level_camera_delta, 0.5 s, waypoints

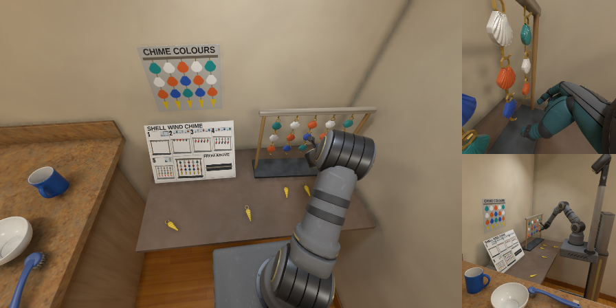R 425 635 562, 6 75 66, 100 -7 -1, 33, tips 12 8 105, 12 70 106, 6 37 62. Base. Head -7 49. Camera 820, 0 75 66, 100 0 0

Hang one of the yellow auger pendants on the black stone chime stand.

R472554444439499497488t500507500i500493500m500500500 B500500500
